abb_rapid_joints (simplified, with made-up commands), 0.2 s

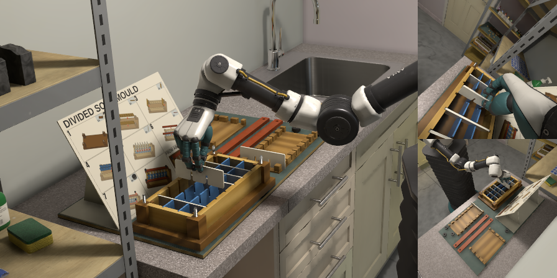R joints 49 6 71 41 -100 -55, 605 -175 137, 1 4 -100, 41 91 4, 0, tips 15 41 124, 23 55 126, 6 55 125, -10 43 56, -22 41 51. Torso joints 451. Base. Camera 328 1241 815, 16 -91 -39, -99 -15 -6
MoveAbsJ [48.7,6.1,70.8,41.2,-100.2,-55.2], v10, fine, tool0;
g_MoveTo 0.0;
Set_thumb [14.6,41.4,124.2];
Set_index [23.5,55.0,125.5];
Set_middle [5.6,55.3,124.8];
Set_ring [-10.0,43.1,55.7];
Set_little [-21.7,41.4,51.0];
Set_torso [451.1];
Set_base [0.0,0.0,0.0];

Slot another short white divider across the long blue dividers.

MoveAbsJ [48.1,6.6,71.7,42.4,-100.4,-55.4], v30, fine, tool0;
Set_thumb [16.7,57.5,118.2];
Set_index [21.7,46.2,122.2];
Set_middle [5.3,47.5,121.0];
Set_ring [-10.2,43.4,55.6];
Set_little [-21.3,41.4,50.9];
Set_base [-0.1,0.1,0.0];
